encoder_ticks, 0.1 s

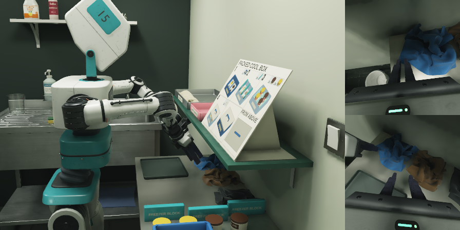R joints 95 -12 -120 76 -117 50 -97, 534 161 70, 52 23 -82, 41 -91 0, 43. L joints 90 56 -123 91 -130 34 -114, 600 363 18, 57 2 -82, 3 -100 0, 12. Torso joints 401. Base. Camera 259 -1348 673, 10 97 -24, 99 -10 1
3128,1914,683,2918,716,2613,945,43,3072,2684,645,3089,572,2435,753,12,401,0,0,2048

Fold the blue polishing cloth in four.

3128,1914,683,2918,716,2613,945,43,3072,2684,645,3089,572,2436,753,8,401,0,0,2048
